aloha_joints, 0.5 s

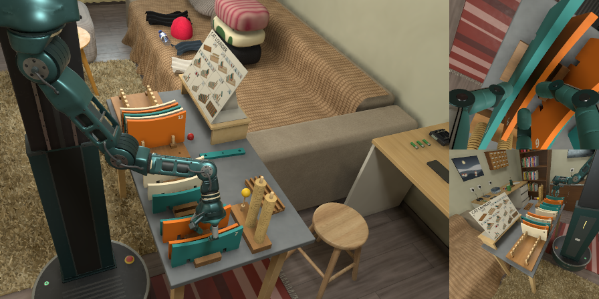R joints -66 26 62 -37 -73 -107, 313 399 910, 0 0 -100, -100 1 0, 34, tips 0 -25 153, 22 13 152, -22 12 153. Torso joints 838. Base. Camera 1034 12 2014, -66 37 -66, 39 91 11
[-1.143, 0.446, 1.083, -0.644, -1.282, -1.875, 0.23, 0.000, -0.025, 0.153, 0.022, 0.013, 0.152, -0.022, 0.012, 0.153, 0.838, 0.000, 0.000, 0.000]

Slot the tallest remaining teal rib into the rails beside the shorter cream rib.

[-1.142, 0.470, 0.958, -0.664, -1.202, -1.812, 0.22, 0.000, -0.026, 0.153, 0.021, 0.013, 0.152, -0.021, 0.012, 0.153, 0.838, 0.000, 0.000, 0.000]
